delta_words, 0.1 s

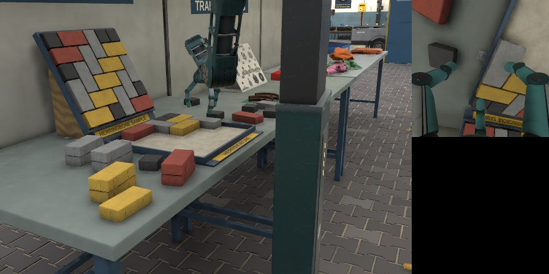R -14 337 1510, -9 99 4, -65 -3 -76, 102, tips 0 -59 153, 51 30 153, -51 30 152. Base. Camera 414, -1 29 96, 100 2 0

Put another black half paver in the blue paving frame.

R right 26 down 6 away 51 tipnear 1 ccw 8 tipright 3 open 1t500501500i500500500m499500500 B500500500
